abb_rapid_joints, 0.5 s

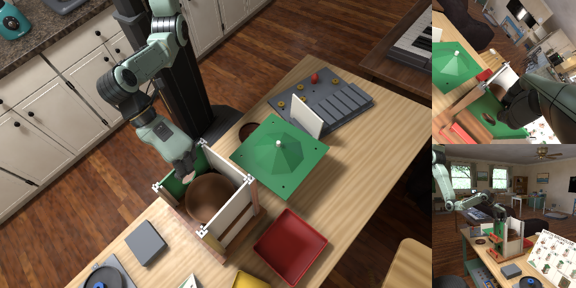R joints 62 15 100 28 -88 -60, 421 -430 305, 0 -16 -99, 100 0 0, 0, tips 19 45 148, 26 65 149, 4 63 147, -16 67 146. Torso joints 826. Base. Camera 770 -559 915, -43 31 -85, 78 60 -18
MoveAbsJ [62.3,14.8,99.9,28.5,-88.4,-59.6], vmax, fine, tool0;
g_MoveTo 0.1;
Set_thumb [19.5,45.1,148.4];
Set_index [25.9,65.3,149.2];
Set_middle [4.1,63.2,147.5];
Set_ring [-16.3,66.6,145.9];
Set_torso [825.8];
Set_base [0.0,0.0,0.0];

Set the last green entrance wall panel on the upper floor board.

MoveAbsJ [62.3,14.5,99.5,28.5,-87.5,-60.0], vmax, fine, tool0;
g_MoveTo 0.0;
Set_thumb [19.5,44.8,147.5];
Set_index [25.1,65.6,149.3];
Set_middle [3.3,63.5,147.6];
